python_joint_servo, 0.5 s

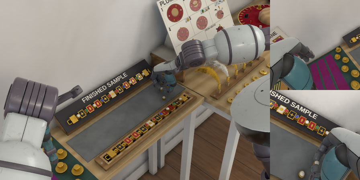R joints 137 69 -105 119 -120 57 -116, 741 -300 798, 1 11 -99, 100 -4 0, 0, tips 24 42 133, 27 70 135, 9 54 85. L joints 130 70 -56 123 81 -97 49, 641 321 1079, 0 0 -100, -100 0 0, 119, tips 22 14 152, 30 -130 154, 6 -130 154. Torso joints 242. Base. Camera 72 514 1689, 55 -53 -64, -73 -69 -5
right.servo_j([2.399, 1.209, -1.837, 2.069, -2.088, 0.995, -2.023])
right.gripper.move(0.000)
right.move_thumb(0.024, 0.042, 0.133)
right.move_index(0.027, 0.070, 0.135)
right.move_middle(0.009, 0.054, 0.085)
left.servo_j([2.261, 1.216, -0.970, 2.140, 1.405, -1.689, 0.852])
left.gripper.move(0.119)
left.move_thumb(0.022, 0.014, 0.152)
left.move_index(0.030, -0.130, 0.154)
left.move_middle(0.006, -0.130, 0.154)
torso.move(0.242)
base.move(0.000, 0.000, 0.000)

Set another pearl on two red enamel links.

right.servo_j([2.454, 1.137, -1.811, 2.151, -2.076, 1.108, -1.901])
right.move_thumb(0.025, 0.044, 0.132)
right.move_index(0.028, 0.067, 0.134)
right.move_middle(0.009, 0.055, 0.082)
